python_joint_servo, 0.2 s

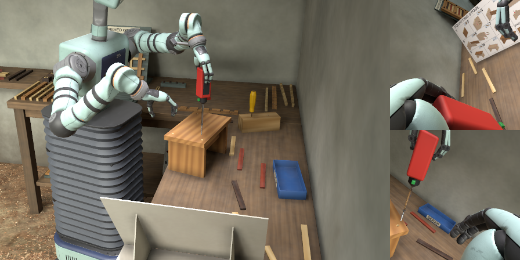R joints 40 61 11 96 121 -106 38, 515 -352 332, 1 37 -93, 91 39 16, 53, tips 13 7 105, 18 72 106, 4 72 105. L joints 108 3 -34 45 82 -103 46, 580 -153 404, 7 8 -99, -77 64 0, 37, tips 12 -14 104, 17 -63 105, 4 -64 105. Torso joints 240. Base. Camera 1138 -1584 893, -35 84 -41, 92 39 2
right.servo_j([0.699, 1.072, 0.193, 1.668, 2.116, -1.854, 0.655])
right.gripper.move(0.053)
right.move_thumb(0.013, 0.007, 0.105)
right.move_index(0.018, 0.072, 0.106)
right.move_middle(0.004, 0.072, 0.105)
left.servo_j([1.888, 0.054, -0.599, 0.791, 1.428, -1.790, 0.808])
left.gripper.move(0.037)
left.move_thumb(0.012, -0.014, 0.104)
left.move_index(0.017, -0.063, 0.105)
left.move_middle(0.004, -0.064, 0.105)
torso.move(0.240)
base.move(0.000, 0.000, 0.000)

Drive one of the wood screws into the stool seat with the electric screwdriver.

right.servo_j([0.698, 1.072, 0.193, 1.669, 2.116, -1.854, 0.655])
right.move_thumb(0.012, 0.006, 0.105)
right.move_middle(0.004, 0.073, 0.105)
left.servo_j([1.882, 0.057, -0.599, 0.803, 1.428, -1.795, 0.816])
left.gripper.move(0.023)
left.move_thumb(0.013, -0.026, 0.102)
left.move_index(0.017, -0.055, 0.104)
left.move_middle(0.003, -0.060, 0.104)
